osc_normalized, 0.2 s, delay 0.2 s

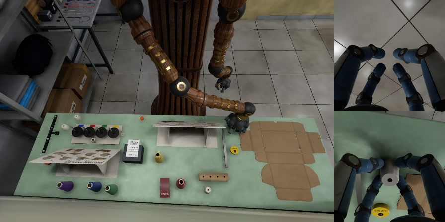R 409 401 787, 0 0 -100, 60 80 -1, 39, tips 0 -29 179, 29 0 179, 0 30 179, -29 0 179. L -178 442 424, 0 0 -100, 0 -100 0, 30, tips 0 24 178, 25 0 179, 0 -25 179, -25 0 179. Base. Camera 908 17 1975, -46 -7 -89, -6 100 -5

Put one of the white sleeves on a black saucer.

[0.000, 0.001, 0.011, 0.000, 0.000, 0.000, 0.83, 0.000, 0.091, -0.057, -0.127, 0.005, -0.089, -0.001, -0.127, -0.088, 0.127, -0.001, -0.090, 0.000, 0.000, 0.000, 0.000, 0.000, 0.000, 0.69, 0.000, 0.000, 0.000, 0.000, 0.000, 0.000, 0.000, 0.000, 0.000, 0.000, 0.000, 0.000, 0.000, 0.000, 0.000]
